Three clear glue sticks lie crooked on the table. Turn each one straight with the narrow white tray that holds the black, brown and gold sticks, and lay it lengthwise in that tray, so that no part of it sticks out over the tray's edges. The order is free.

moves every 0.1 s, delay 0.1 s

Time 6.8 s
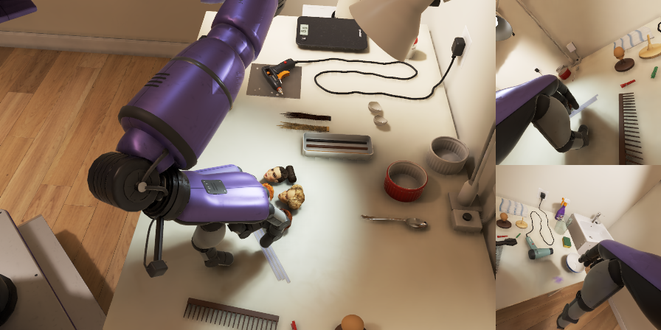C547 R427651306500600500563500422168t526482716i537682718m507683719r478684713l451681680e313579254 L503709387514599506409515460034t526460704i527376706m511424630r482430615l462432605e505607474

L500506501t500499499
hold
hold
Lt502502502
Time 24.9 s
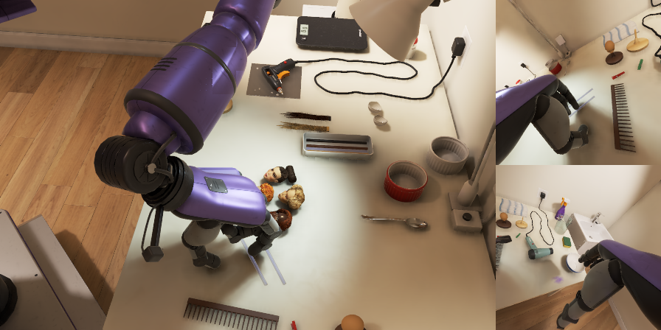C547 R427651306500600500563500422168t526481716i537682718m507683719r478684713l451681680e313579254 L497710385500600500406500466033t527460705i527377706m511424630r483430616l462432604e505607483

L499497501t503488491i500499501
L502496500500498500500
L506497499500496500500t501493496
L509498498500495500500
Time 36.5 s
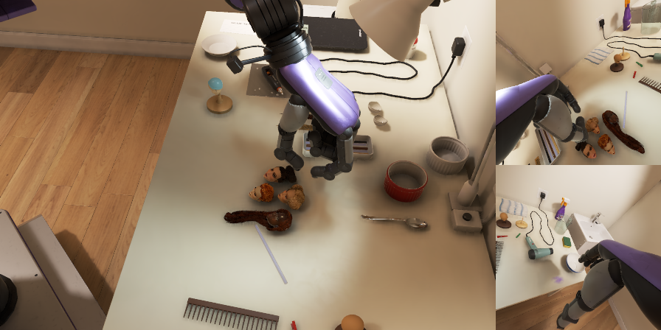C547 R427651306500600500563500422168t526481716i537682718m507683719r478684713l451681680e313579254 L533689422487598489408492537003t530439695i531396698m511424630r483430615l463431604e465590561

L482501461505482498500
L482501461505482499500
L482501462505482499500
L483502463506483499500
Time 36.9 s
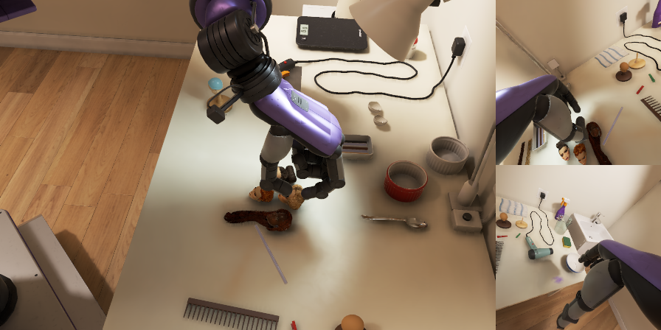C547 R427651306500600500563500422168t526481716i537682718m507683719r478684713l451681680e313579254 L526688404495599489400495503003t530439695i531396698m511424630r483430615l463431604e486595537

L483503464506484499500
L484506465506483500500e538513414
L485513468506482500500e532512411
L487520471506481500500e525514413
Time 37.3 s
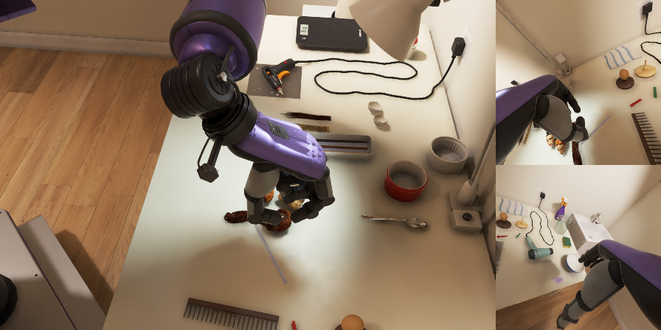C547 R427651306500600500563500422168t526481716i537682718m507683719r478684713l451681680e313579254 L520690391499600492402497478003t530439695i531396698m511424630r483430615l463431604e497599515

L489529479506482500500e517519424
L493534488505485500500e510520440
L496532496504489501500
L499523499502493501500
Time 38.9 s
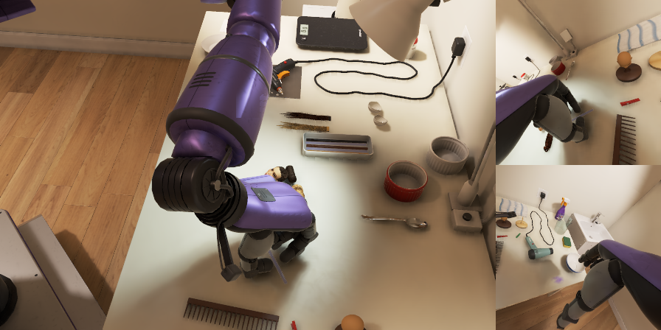C547 R427651306500600500563500422168t526481716i537682718m507683719r478684713l451681680e313580254 L517713383500600500414500450003t530439695i531397698m511424630r483430615l463431604e504610483

Li499500500
Lt500495500i500504500
hold
Li500504500
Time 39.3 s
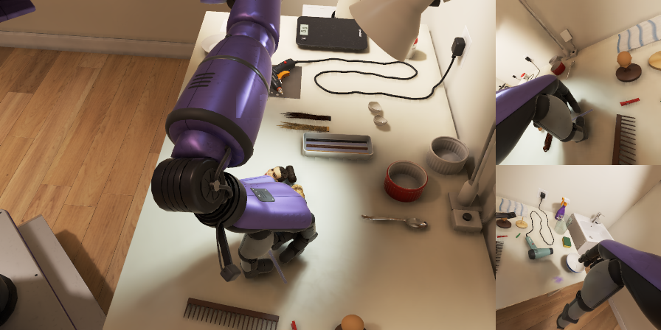C547 R427651306500600500563500422168t526481716i537682718m507683719r478684713l451681680e313579254 L517713383500600500414500450000t530437696i531398698m511424630r483430615l463431604e504611483

Lt499497500i500505500
hold
Lt500497500i501505500m499500500
Lt500497500i501505500
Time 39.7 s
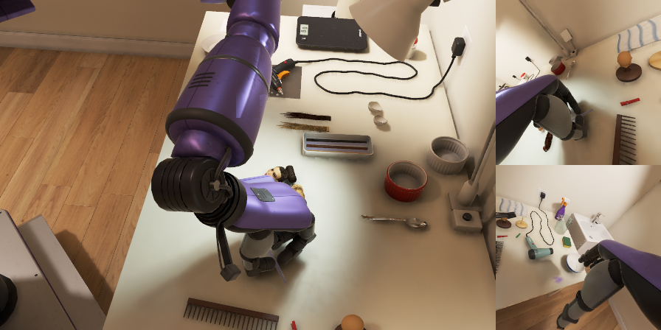C547 R427651306500600500563500422168t526481716i537682718m507683719r478684713l451681680e313579254 L517713383500600500414500450000t529433696i531403698m511424630r483430615l463431604e504611483

Lt500496500i501505500
Lt500496500i501504500m499499500
Lt500500499i501500500
Lt501498498i501502498m500499498r500500498l501500498
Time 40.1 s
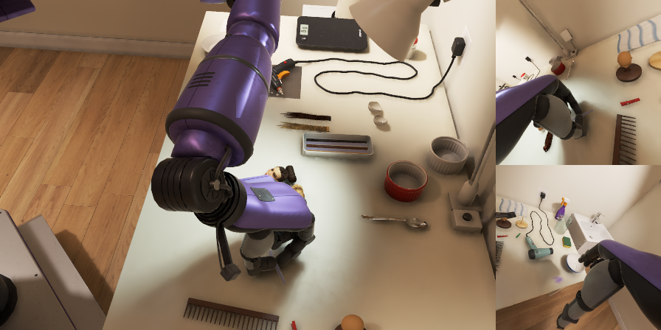C547 R427651306500600500563500422168t526481716i537682718m507683719r478684713l451681680e313579254 L517713383500600500414500450000t529430696i533406699m510424629r483430615l463431604e504611483

Lt501496497i501505497m500501494r500500495l501500495
Lm500501494r500500495
L500498500i499505498m501500494r500500495l501499496
L501494498m501500494r500499495l501499496
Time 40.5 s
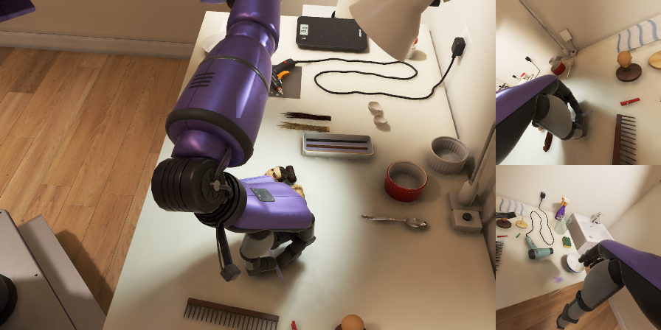C547 R427651306500600500563500422168t526481716i537682718m507683719r478684713l451681680e313580254 L517713383500600500414500450000t529431695i533406698m510425624r483430611l463431600e504611483

L502488497t501495498m501500495r500499495l501499496
L501482497m500500495r500499495l501499496
L501477498500501500500m500500495r499499495l500499496e502491491
L501467499500502499500m500500495r499499495l500499496
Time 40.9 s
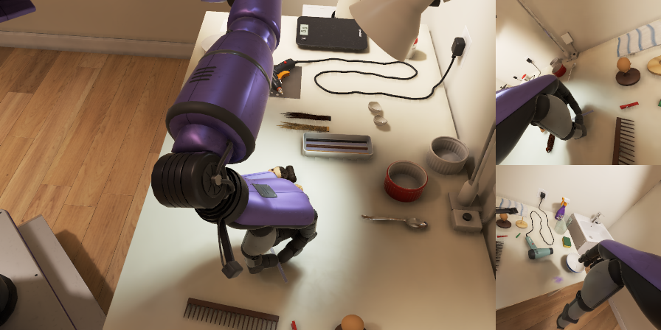C547 R427651306500600500563500422168t526481716i537682718m507683719r478684713l451681680e313579254 L518706382500600500413500450000t529431695i532407698m511424616r483429604l463429594e505608483

L501458502500504500500m500499495r499499495l500499496
L504455512499510501500
L509458523498516501500t501495498m500498497r500498498l500498498
L512473532497519502500
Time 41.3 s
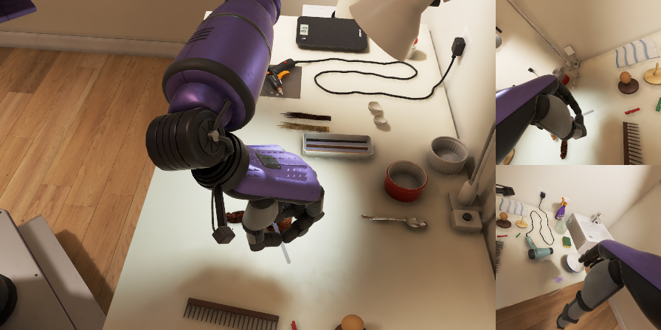C547 R427651306500600500563500422168t526481716i537682718m507683719r478684713l451681680e313579254 L519691385500600499408500460000t529431695i532407698m512423612r483429600l462428590e504603489

L513487536496519502500m500498498r500497499l500499499
L514496537496519502500
L514498538496519502500r499497499
L514498538495519502500
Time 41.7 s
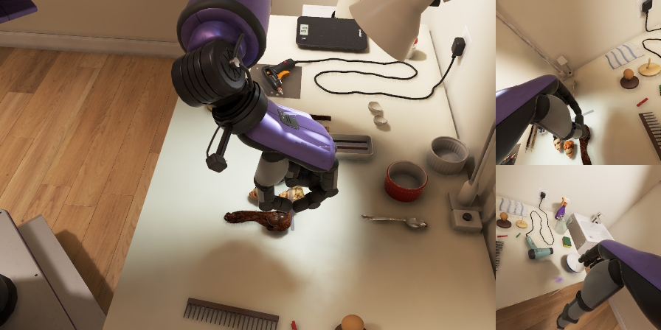C547 R427651306500600500563500423168t526481716i537682718m507683719r478684713l451681680e313579254 L525685399496600497401496489000t529431695i532407698m512421609r483426599l461427589e496597518

L515498539495519501500
L515498540495519501500
L515499541494519501500
L515499541494519501500e465494542
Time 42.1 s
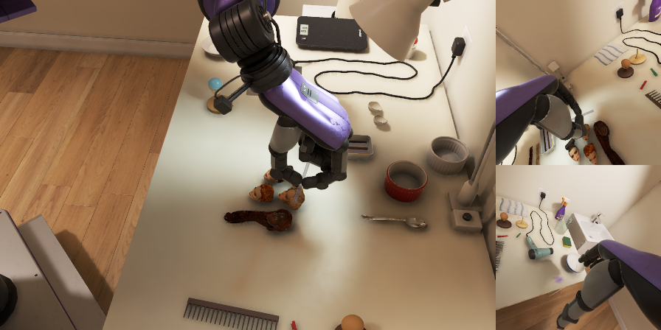C547 R427651306500600500563500423168t526481716i537682718m507683719r478684713l451681680e313579254 L531685414491599495402492520000t529431695i532407698m512421609r482425598l461427589e480593545

L516499542494519501500e468497534
L516498539494518501500e474495525
L515498536495517501500e483493515
L513499534496515500500
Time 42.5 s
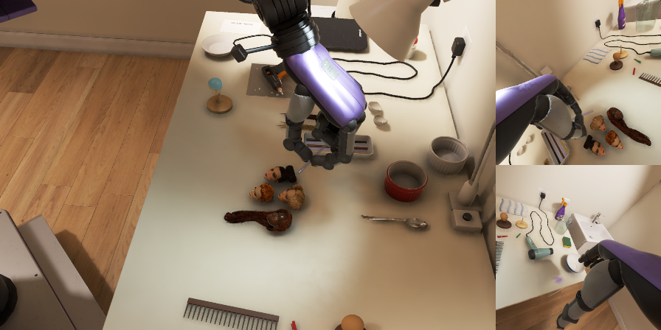C547 R427651306500600500563500423168t526481716i537682718m507683719r478684713l451681680e313579254 L537685430485599493414491550000t529431695i532407698m512421609r482425598l461427589e464590563

L513499533496514500500
L513499533496514501500
L513499533497515501500
L514500531497515501500
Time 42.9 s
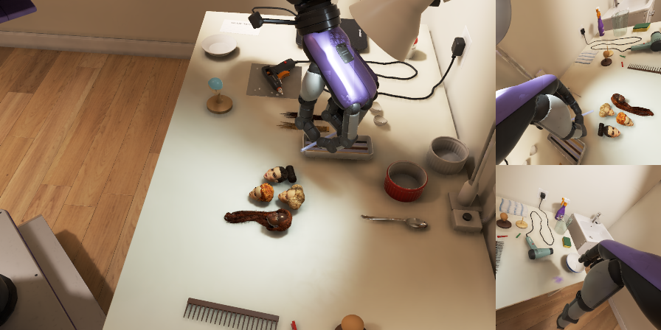C547 R427651306500600500563500422168t526481716i537682718m507683719r478684713l451681680e313580254 L542685443482598492429493570000t529431695i532407698m512421609r482425598l461427589e456588569

L514500532497515502500
L513500534498516502500e515511489
L513502533498518502500e521511484
L513507531498521503500e530507476
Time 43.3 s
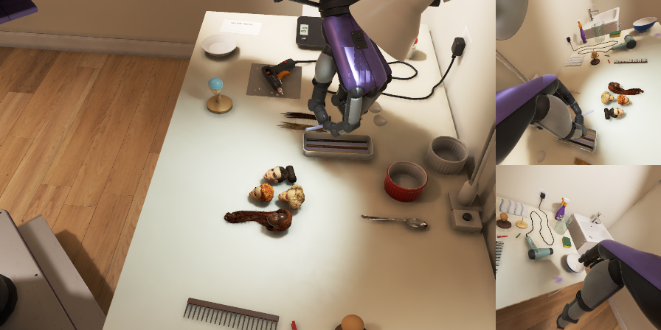C547 R427651306500600500563500422168t526481716i537682718m507683719r478684713l451681680e313580253 L547685457479597493450496586000t529431695i532407698m512421609r482425598l461427589e455591569

L512513526499523504500
L509518518500522504500
L505518510501519503500
L502516505502514503500t500495498
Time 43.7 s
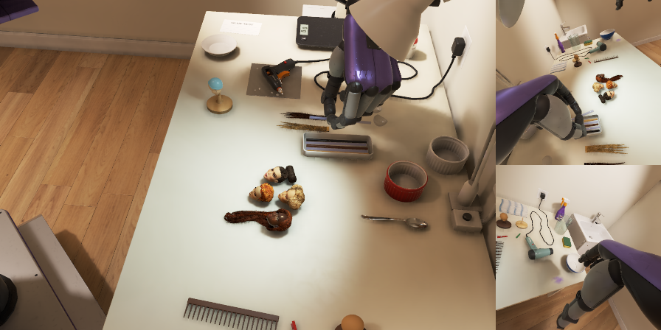C547 R427651306500600500563500422168t526481716i537682718m507683719r478684713l451681680e313579253 L551691466473596496481499598000t529431695i532407698m512421609r482425598l461427589e465593562

L500511502503509502500
L500507501
hold
hold
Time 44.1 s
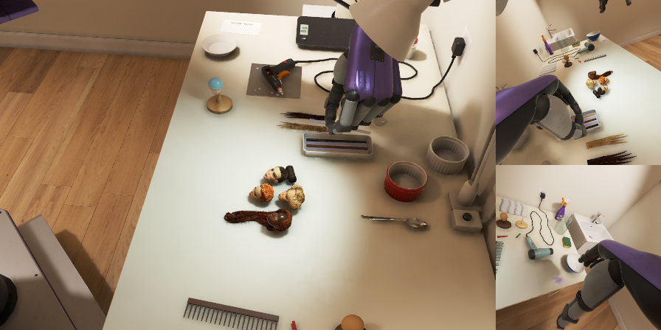C547 R427651306500600500563500422168t526481716i537682718m507683719r478684713l451681680e313579254 L552695467471596500493497600000t529431695i532407698m512421609r482425598l461427589e472594554

L499498501
L499499501
hold
L499500502
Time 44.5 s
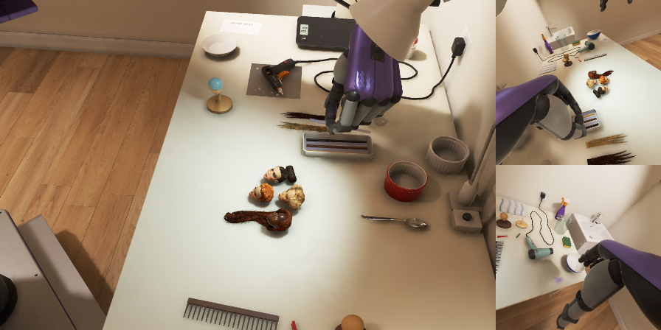C547 R427651306500600500563500422168t526481716i537682718m507683719r478684713l451681680e313579254 L552695467471596501492496600000t529431695i532407698m512421609r482425598l461427589e472594554

hold
hold
hold
L500507500500500501500
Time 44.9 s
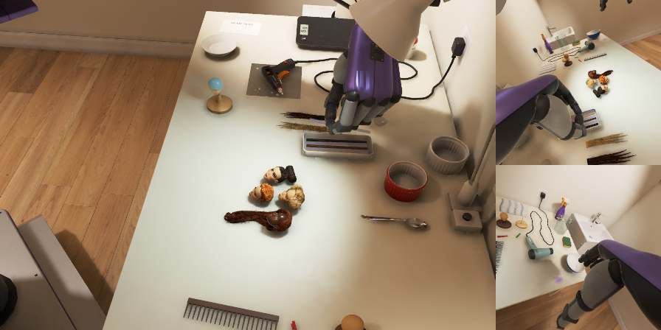C547 R427651306500600500563500422168t526481716i537682718m507683719r478684713l451681680e313579254 L552695467471596501492496600000t529431695i532407698m512421609r482425598l461427589e472594554

L501516499501499503500
L502521498501499504500
L502520498501499504500
L499516500
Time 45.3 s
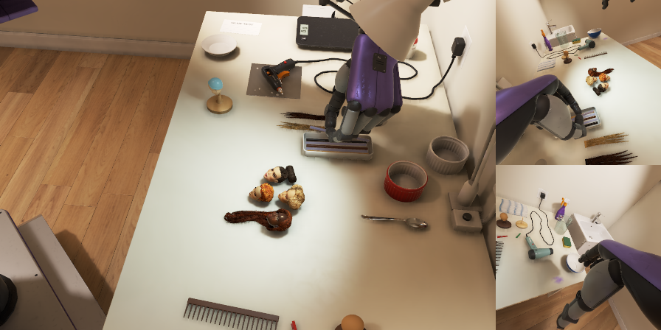C547 R427651306500600500563500422168t526481716i537682718m507683719r478684713l451681680e313579254 L552702467466594501492495600000t529431695i532407698m512421609r482425598l461427589e476595550

L498511500t500496498i501504498
L498506501t500499499i500501499
L499501501t500501500i500499500l500500501
Lt500502500i500497500l500500501
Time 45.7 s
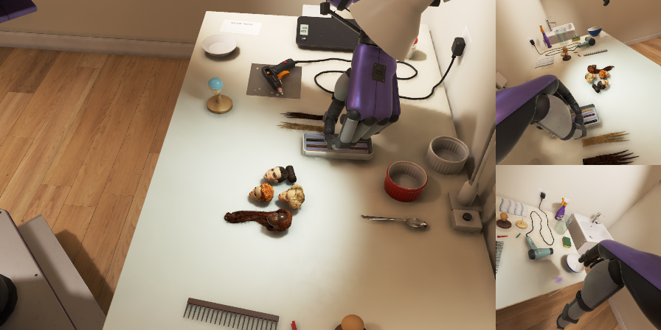C547 R427651306500600500563500422168t526481716i537682718m507683719r478684713l451681680e313579254 L552707467465594502491495599000t529431695i532407697m512421609r482425598l461427589e478595548

Lt500504500i499496500l501500500
Lt500506500i499493500m500501503r500501503l501501503
Lm500503512r500504510l502503508
Lt501503500m500502509r500502506l501502505
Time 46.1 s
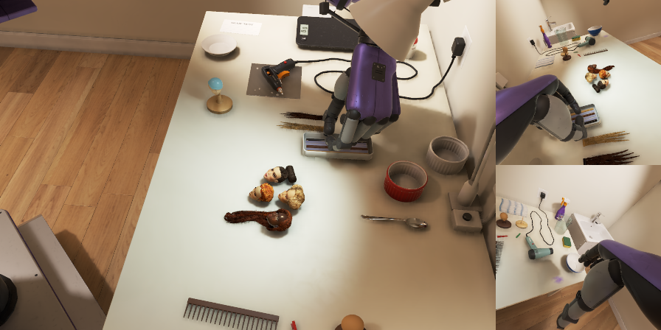C547 R427651306500600500563500422168t526481716i537682718m507683719r478684713l451681680e313579254 L552706467466594502491494599000t528436695i531401697m512422611r482425600l461428591e478595548

Lm499501513r500503510l501503508
Lm499500509r500502508l501502507
Lm499500509r500502508
hold
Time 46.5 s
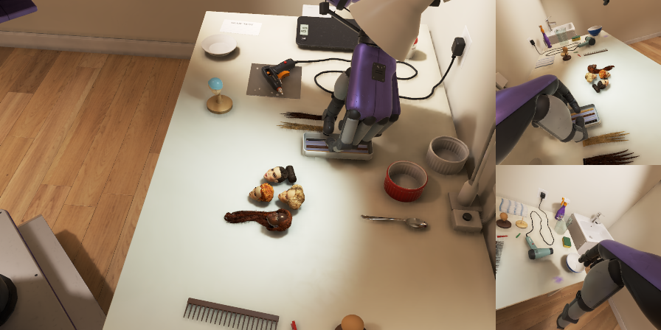C547 R427651306500600500563500422168t526481716i537682718m507683719r478684713l451681680e313579254 L552706467466594502491495599001t529438695i531398698m511424626r482429613l462432602e478595548

Lm500500503r500500502l501500502
hold
hold
Lm499499501
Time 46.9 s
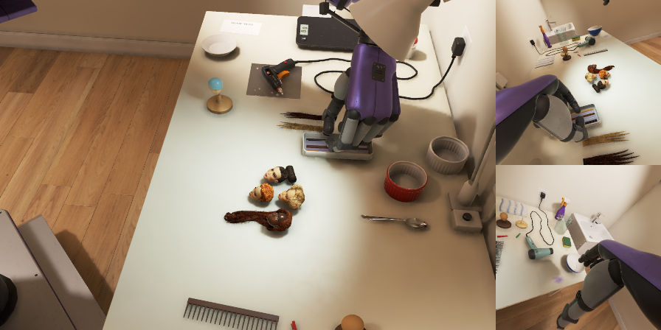C547 R427651306500600500563500422168t526481716i537682718m507683719r478684713l451681680e313579254 L552706467466594502491495599001t529438695i531398698m511425629r483430615l463432604e478595548

hold
L499499500i501500500
hold
hold
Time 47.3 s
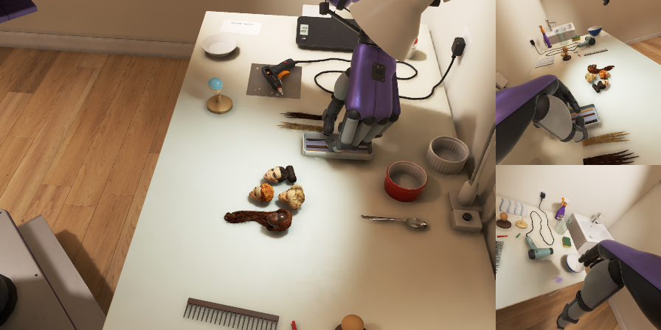C547 R427651306500600500563500422168t526481716i537682718m507683719r478684713l451681680e313579254 L552706466466594502491495599001t529438695i532397698m510424630r483430615l463432604e478595548

Lm499500500
hold
L499497501t500505501i500496500
L499489501t500513501i499487500
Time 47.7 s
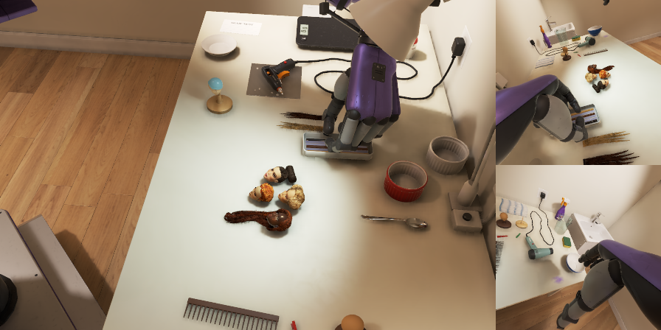C547 R427651306500600500563500422168t526481716i537682718m507683719r478684713l451681680e313579254 L552706466466594502491494599001t529438695i532397698m510424630r483430615l463432604e478595548

L498480500t500516501i499485500
L495468499t499511500
L491460497
L480459491i499499500
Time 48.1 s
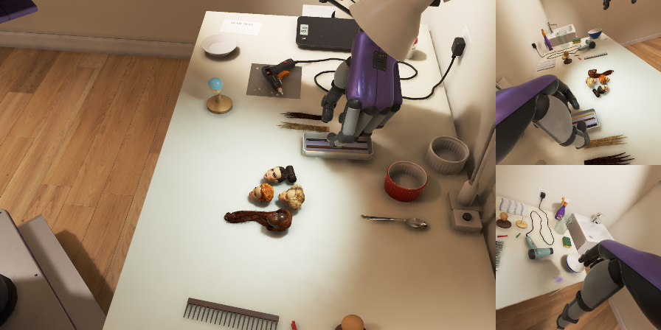C547 R427651306500600500563500422168t526481716i537682718m507683719r478684713l451681680e313579254 L551697466466594502491494599024t529453696i531383698m509424630r483430615l463432604e476594551

L468464487
L460474484t501500500i499500500e492502510
L459483483i498500500m501500500e493503507
L466490486e499502501
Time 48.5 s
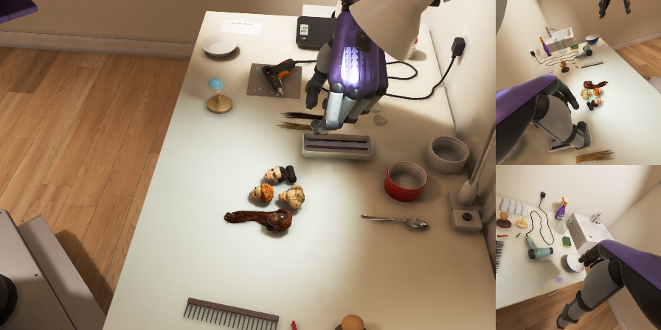C547 R427651306500600500563501422168t526481716i537682718m507683719r478684713l451681680e313579254 L537683460468595503490493599025t529454696i530382698m509424630r482430615l463432604e467593560

L476493491
L488496496m501500500
L496498499498500503500
L499500500
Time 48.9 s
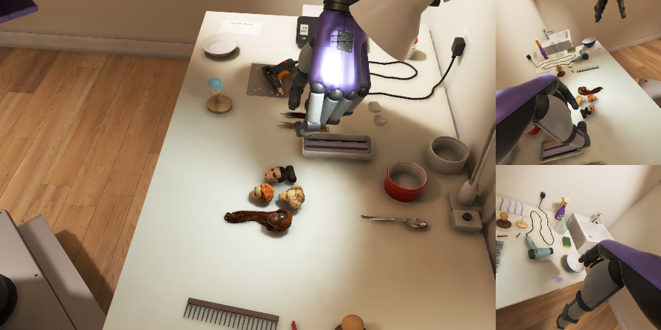C547 R427651306500600500563500422168t526481716i537682718m507683719r478684713l451681680e313579254 L529681456467594503491494599025t529454696i529382698m511424630r483430615l463432604e462593564

hold
hold
hold
L499499501
